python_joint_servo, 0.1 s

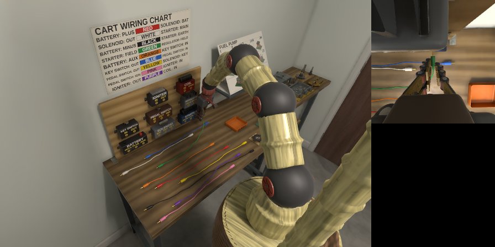R joints 39 45 28 63 9 35 -36, 636 -456 973, 19 -4 -98, -18 -98 0, 11. Torso joints 401. Camera 45 434 1833, 47 -59 -65, -78 -63 1
arm.servo_j([0.680, 0.789, 0.482, 1.094, 0.160, 0.604, -0.624])
arm.gripper.move(0.011)
torso.move(0.401)

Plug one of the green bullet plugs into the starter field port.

arm.servo_j([0.680, 0.792, 0.480, 1.090, 0.160, 0.606, -0.625])
arm.gripper.move(0.000)
